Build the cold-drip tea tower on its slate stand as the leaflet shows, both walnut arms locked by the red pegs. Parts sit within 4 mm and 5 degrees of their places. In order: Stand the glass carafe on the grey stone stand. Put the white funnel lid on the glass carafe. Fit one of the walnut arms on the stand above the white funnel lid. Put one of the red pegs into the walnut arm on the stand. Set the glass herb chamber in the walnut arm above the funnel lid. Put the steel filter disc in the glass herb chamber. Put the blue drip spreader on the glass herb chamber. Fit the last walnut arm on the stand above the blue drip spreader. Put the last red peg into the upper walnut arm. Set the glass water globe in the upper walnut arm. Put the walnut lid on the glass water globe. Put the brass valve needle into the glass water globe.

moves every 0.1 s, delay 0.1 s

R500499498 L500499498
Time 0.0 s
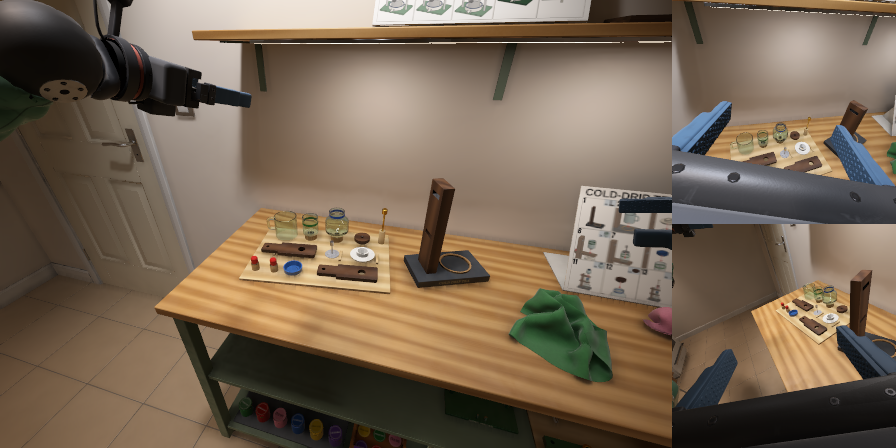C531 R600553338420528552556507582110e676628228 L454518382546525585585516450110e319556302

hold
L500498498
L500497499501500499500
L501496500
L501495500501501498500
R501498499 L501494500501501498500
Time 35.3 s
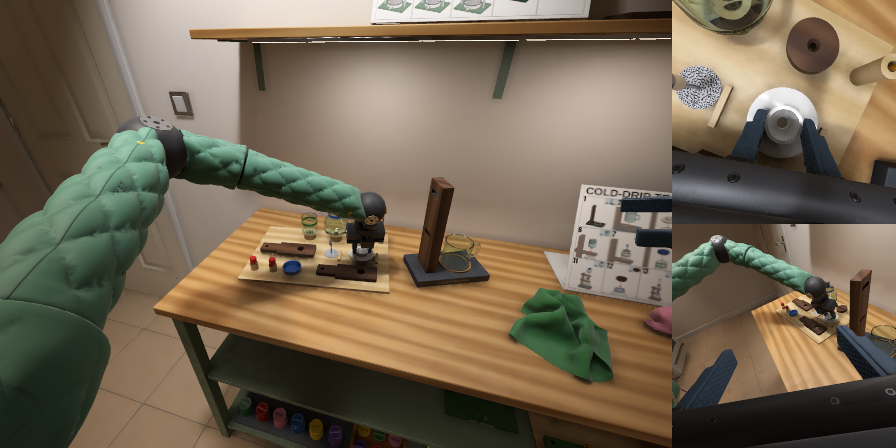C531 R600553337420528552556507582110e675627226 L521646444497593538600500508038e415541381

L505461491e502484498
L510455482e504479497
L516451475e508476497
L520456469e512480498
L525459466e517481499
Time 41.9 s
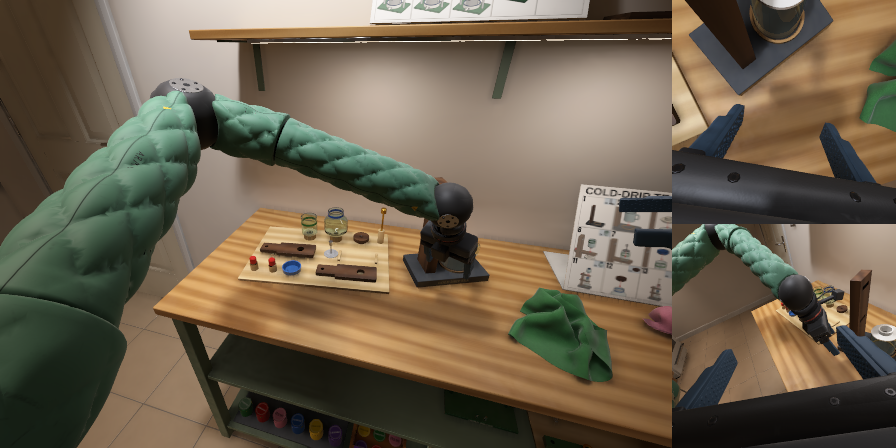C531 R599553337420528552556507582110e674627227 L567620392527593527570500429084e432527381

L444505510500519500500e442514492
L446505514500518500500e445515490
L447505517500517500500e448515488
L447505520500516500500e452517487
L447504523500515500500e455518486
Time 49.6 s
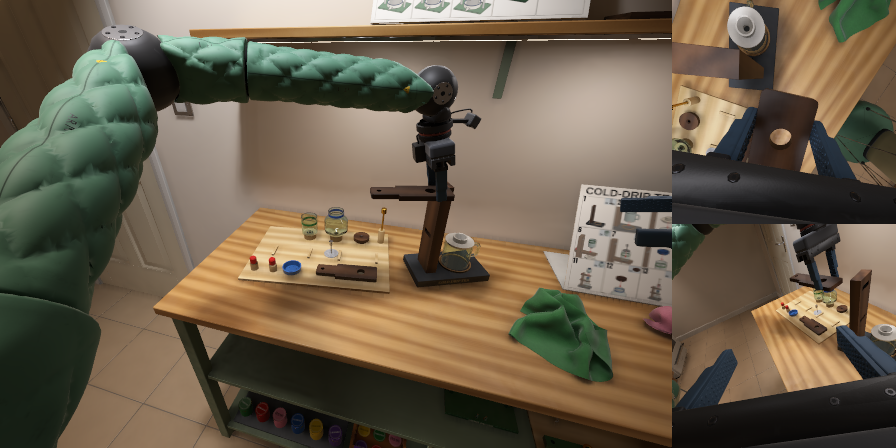C531 R600553337420528552556507582110e675627227 L561574402520598500500500400058e426508374

L556497488
L556502492501498500500
L555509495501497500500
L555515500500497499500
L552520506500497499500e561520499
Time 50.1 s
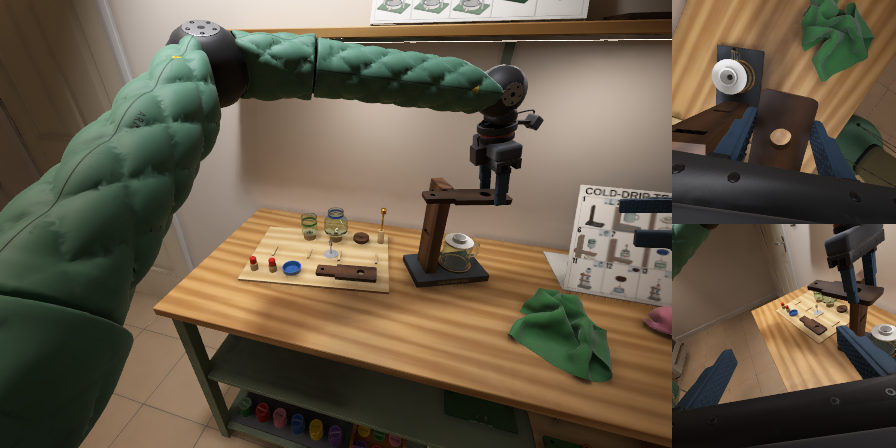C531 R599553337420528552556507582110e674627227 L592576397520598501504500400058e459509375

L545527513
L541532517501498500500
L533537524501497499500
L526538529501497499500
L516540535501497499500
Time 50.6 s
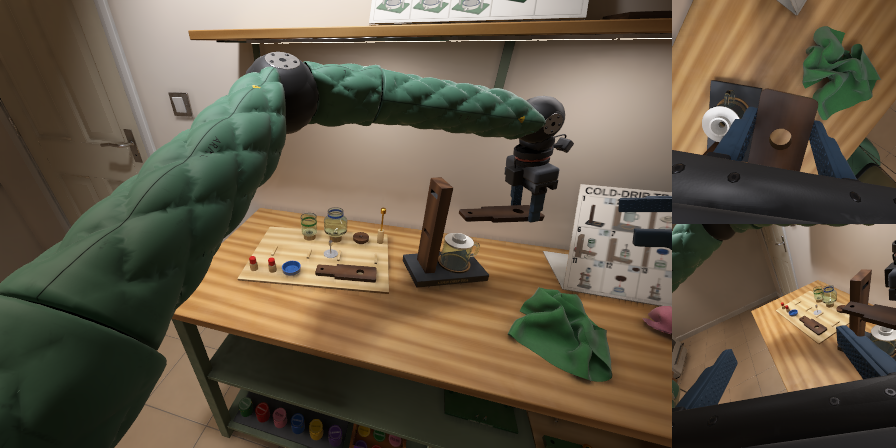C531 R599553337420528552556507582110e674627227 L613590404520598501508500400058e478519374

L509542539
L499539542501498500500
L493536542
L489528537
L489520528
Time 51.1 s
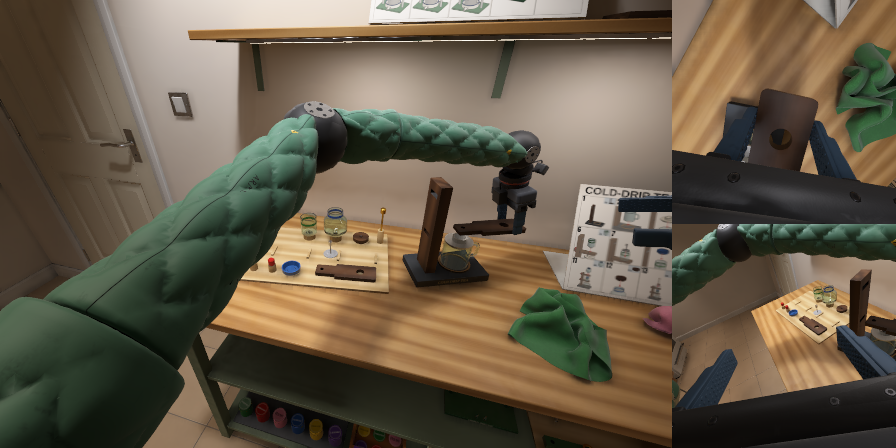C531 R599553337420528552556507582110e674627227 L617611423520598502511500401058e489536375

L492509515
hold
hold
hold
hold
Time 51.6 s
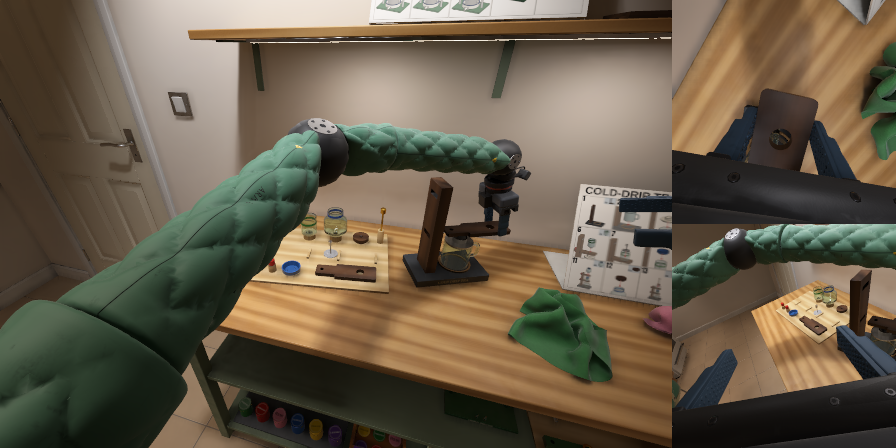C531 R599553337420528552556507582110e674627227 L615616431521598503511500401058e489541376

hold
L497498500
hold
hold
L498498499
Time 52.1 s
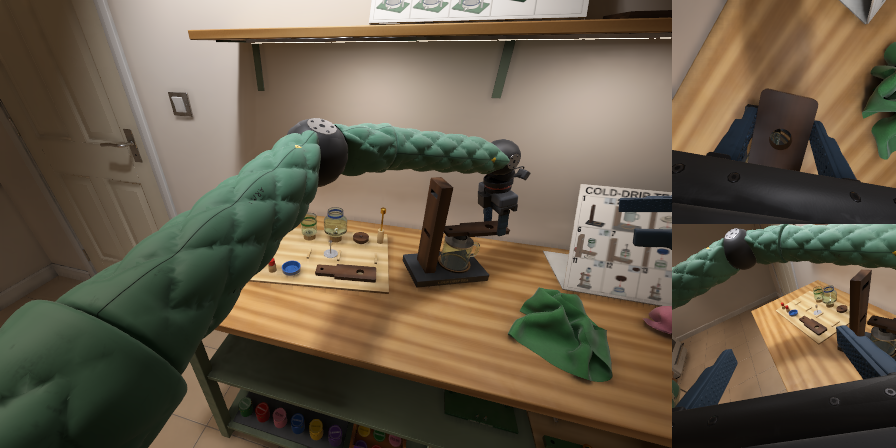C531 R599553337420528552556507582110e674627227 L614617432521598503512500401058e489541376

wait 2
L492498498
L487498497
L485498498e497504502
L487498498499500500500e500503500
L489498498
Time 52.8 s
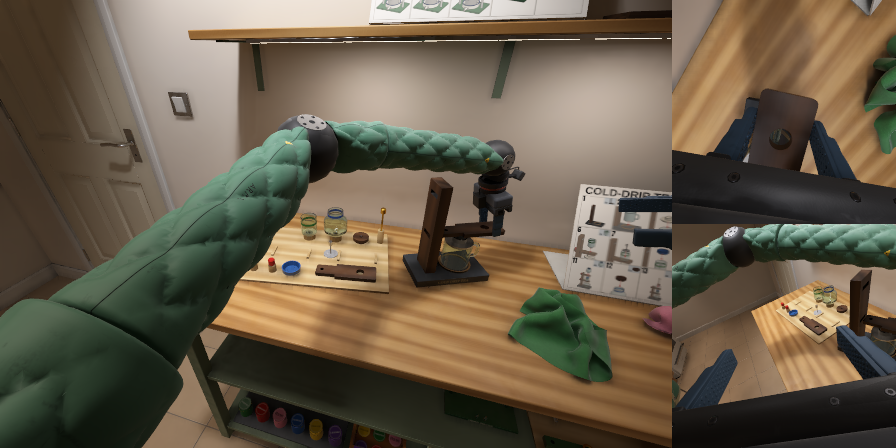C531 R599553337420528552556507582110e674627227 L611617431521598503512500401058e485540377

L491498498
L494498498
hold
hold
hold
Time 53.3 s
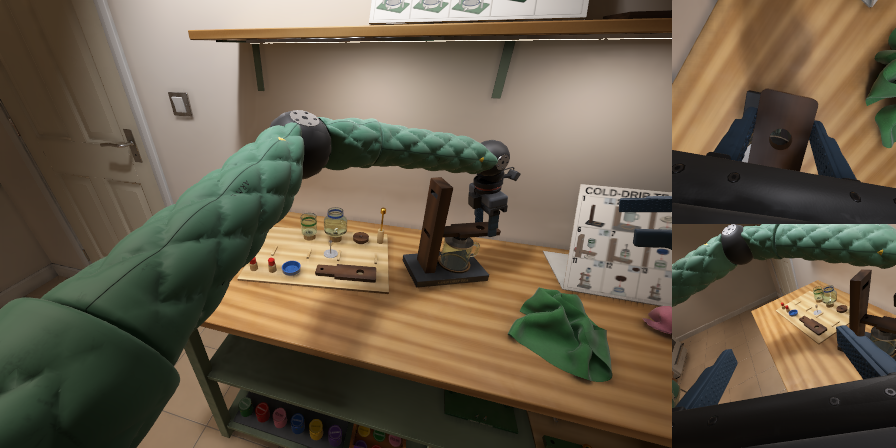C531 R599553337420528552556507582110e674627227 L608617431521598502512500401058e482538378

hold
hold
L499497499
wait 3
L488498497
L477498496
L469498496
L470498496
L476498497
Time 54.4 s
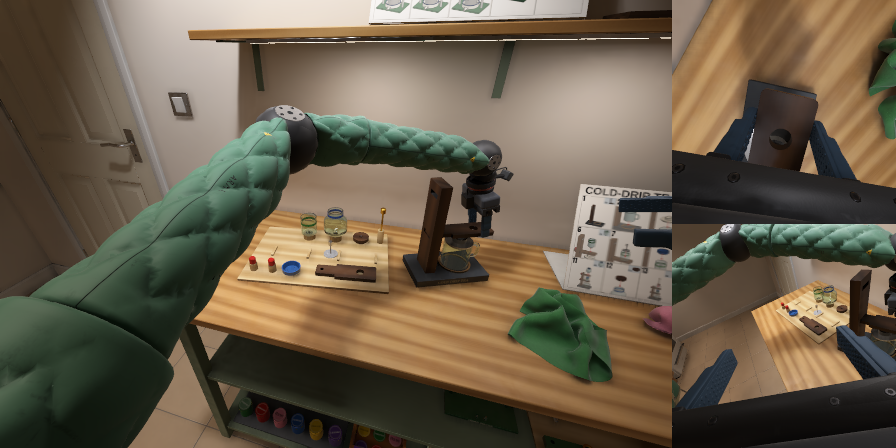C531 R599553337420528552556507582110e674627227 L601616430521598502512500401058e474536379

L484498497
L492498497
L496498499500500500517
hold
hold
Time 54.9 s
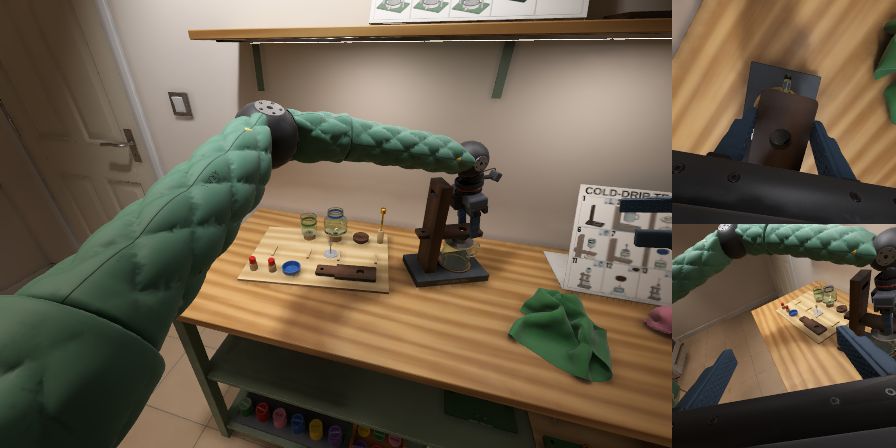C531 R599553337420528552556507582110e674627226 L594617429521598502511500401059e467535381

hold
hold
hold
hold
hold
L497489499500499500500
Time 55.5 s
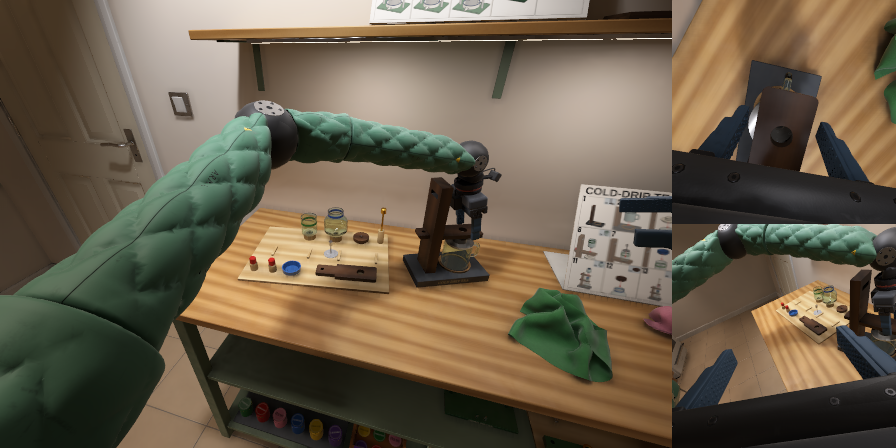C531 R599553337420528552556507582110e674627227 L594616429521598502511500401075e467535381

L496478501500498499500
L501467509501495495500
L508462517502492492500
L511456526502490490500
L510453532502489490473
